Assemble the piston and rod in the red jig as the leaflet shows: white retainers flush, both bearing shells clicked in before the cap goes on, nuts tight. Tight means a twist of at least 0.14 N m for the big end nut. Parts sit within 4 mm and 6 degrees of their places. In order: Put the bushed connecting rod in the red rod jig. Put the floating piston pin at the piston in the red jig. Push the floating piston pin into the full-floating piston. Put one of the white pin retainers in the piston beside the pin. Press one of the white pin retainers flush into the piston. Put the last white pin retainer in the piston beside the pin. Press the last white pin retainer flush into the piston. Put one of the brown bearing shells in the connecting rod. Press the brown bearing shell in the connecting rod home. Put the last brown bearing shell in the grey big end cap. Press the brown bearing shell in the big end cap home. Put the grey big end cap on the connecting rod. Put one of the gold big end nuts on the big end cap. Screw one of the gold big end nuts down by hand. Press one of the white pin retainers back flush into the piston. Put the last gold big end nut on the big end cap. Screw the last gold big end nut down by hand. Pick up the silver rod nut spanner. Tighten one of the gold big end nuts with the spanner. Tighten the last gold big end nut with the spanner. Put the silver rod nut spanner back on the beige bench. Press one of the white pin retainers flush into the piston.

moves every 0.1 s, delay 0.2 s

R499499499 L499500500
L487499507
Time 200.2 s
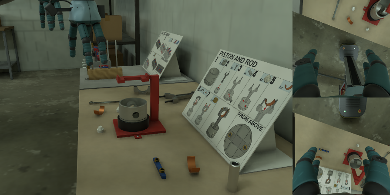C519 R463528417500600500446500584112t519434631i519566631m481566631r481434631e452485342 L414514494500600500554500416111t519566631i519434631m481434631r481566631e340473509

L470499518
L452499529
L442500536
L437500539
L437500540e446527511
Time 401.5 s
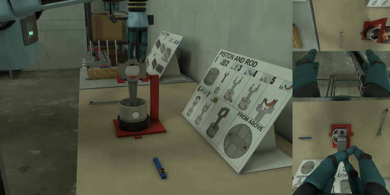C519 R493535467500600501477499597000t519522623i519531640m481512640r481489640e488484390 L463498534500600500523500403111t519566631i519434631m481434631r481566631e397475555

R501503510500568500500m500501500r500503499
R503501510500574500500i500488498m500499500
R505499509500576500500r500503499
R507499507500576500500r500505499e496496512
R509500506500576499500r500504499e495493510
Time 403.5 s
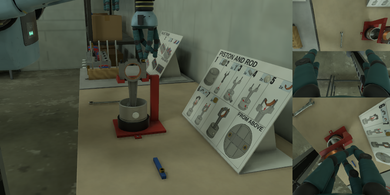C519 R499535473501600499598499481000t519522624i519531640m481507639r481493639e485480397 L463498534500600500523500403111t519566631i519434631m481434631r481566631e397475555

R489500493500424501500i500488499m500503501r500497500e503504493
R490500491500424501500e504505491
R492500489500424501500e504506490
R494499488500423500500t500506494i500488500r500498500e504506489
R496499487500423500500e504506489
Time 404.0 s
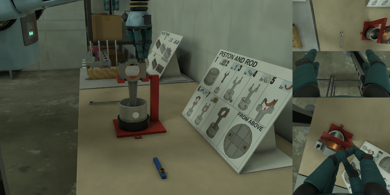C519 R495535471501600500568499573000t519522623i519531639m481509639r481490640e486482395 L463498534500600500523500403111t519566631i519434631m481434631r481566631e397475555

R498499488500435500500r500499500
R499500491500458500500r500501500
R499500495500478500500
Rt500507495i500488499
hold
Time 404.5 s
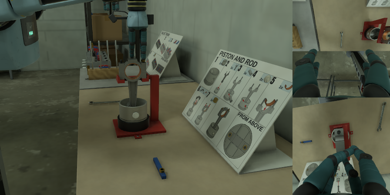C519 R493534467500600501483499599000t519522623i519531640m481510640r481488640e488484390 L463498534500600500523500403111t519566631i519434631m481434631r481566631e397475555

Rr500499500
Rr500501500
R499502499
R499506499i500488498
R499508501500513500500t500507495
R499506504500534500500r500503499
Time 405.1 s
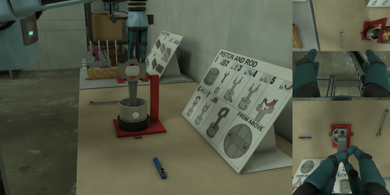C519 R493535467500600501476499597000t519522624i519531639m481510640r481489640e488484390 L463498534500600500523500403111t519566631i519434631m481434631r481566631e397475555

R500504507500555500500i500488499e497497511
R501503510500568500500t500506495r500503499e496496513
R503503510500574500500t500506494r500500499e495494513
R506502509500576500500i500487500m500497499r500501500
R508502508501577500500m500496499
